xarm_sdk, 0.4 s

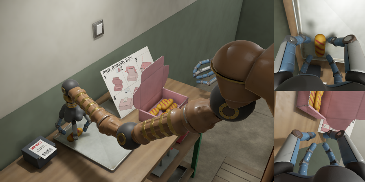R 724 -299 1001, 57 60 -56, 79 -20 58, 42, tips 0 -31 179, 30 0 179, 0 30 179, -30 0 179. L 813 482 887, 7 3 -100, -32 -95 -5, 85, tips 0 52 179, 52 0 179, 0 -52 179, -52 0 179. Base. Camera -320 846 1936, 68 -46 -57, -56 -83 0
right.set_servo_cartesian([723.6, -298.6, 1001.3, 133.7, -36.0, 107.2])
right.set_gripper_position(181)
right.move_thumb(0.0, -31.3, 178.8)
right.move_index(30.1, 0.0, 178.6)
right.move_middle(0.0, 30.1, 178.6)
right.move_ring(-30.0, 0.0, 178.6)
left.set_servo_cartesian([813.0, 482.1, 887.1, -177.2, -3.4, -19.0])
left.set_gripper_position(368)
left.move_thumb(0.0, 51.9, 178.9)
left.move_index(51.9, 0.2, 178.8)
left.move_middle(0.0, -52.2, 179.1)
left.move_ring(-51.6, 0.3, 178.7)
base.move(0.0, 0.0, 0.0)

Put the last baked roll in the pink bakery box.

right.set_servo_cartesian([723.2, -298.9, 1001.4, 133.8, -36.1, 107.2])
right.set_gripper_position(183)
right.move_thumb(0.0, -31.3, 178.0)
right.move_index(30.4, 0.0, 178.7)
right.move_middle(0.0, 30.4, 178.7)
right.move_ring(-30.4, 0.0, 178.7)
left.set_servo_cartesian([813.1, 482.4, 860.0, -179.8, -0.1, -18.9])
left.set_gripper_position(367)
left.move_thumb(0.0, 52.0, 178.9)
left.move_index(52.4, 0.2, 178.7)
left.move_middle(0.0, -52.3, 179.0)
left.move_ring(-51.8, 0.3, 178.6)
